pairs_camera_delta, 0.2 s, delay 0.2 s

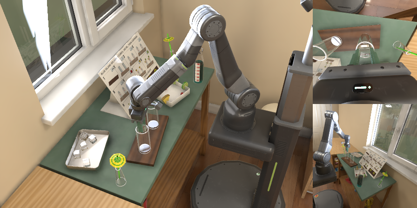R -64 99 1464, 6 74 67, -24 66 -71, 30. Base. Camera 1220, -6 -74 -67

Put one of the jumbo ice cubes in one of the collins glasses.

position x=+0 y=+1 z=+1 rotation rx=-0.1 ry=+0.0 rz=+0.0 grip=+13 | base forward=+0 left=+0 turn_left=+0.0
